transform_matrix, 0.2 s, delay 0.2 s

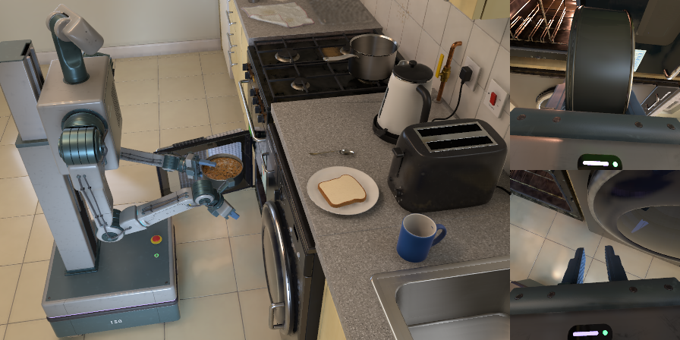R 509 -141 553, 49 26 -83, 45 -89 -1, 28. L 467 227 462, 91 -42 0, 0 0 100, 58. Camera 393 -1428 1861, 12 75 -65, 99 -16 -1
right matrix: 0.742 0.454 0.493 0.509 0.374 -0.891 0.256 -0.141 0.556 -0.006 -0.831 0.553; gripper: 0.028
left matrix: 0.415 0.001 0.910 0.467 0.910 0.002 -0.415 0.227 -0.002 1.000 0.000 0.462; gripper: 0.058

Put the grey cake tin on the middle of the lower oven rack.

right matrix: 0.742 0.454 0.493 0.509 0.374 -0.891 0.257 -0.142 0.556 -0.007 -0.831 0.507
left matrix: 0.415 -0.017 0.910 0.467 0.910 0.009 -0.415 0.227 -0.001 1.000 0.020 0.419; gripper: 0.048
